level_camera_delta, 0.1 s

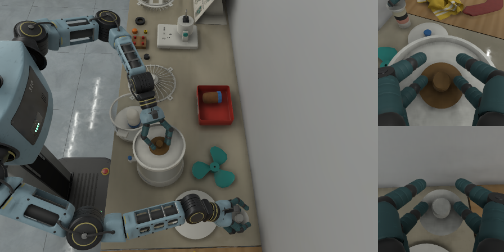R 251 962 183, 83 56 1, 1 0 -100, 37, tips 19 -27 131, 19 27 131, -19 26 131, -19 -27 131. L -45 882 419, 29 60 -74, -93 0 -37, 38, tips 18 27 131, 19 -27 131, -19 -27 131, -19 27 131. Base. Camera 1100, 6 87 49, 100 -7 0

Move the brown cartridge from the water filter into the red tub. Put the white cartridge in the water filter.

R501503499500500500480t500509500i500491500m500492500r500509500 L500502500500500500478t500489500i500512500m500512500r500488500 B500500500
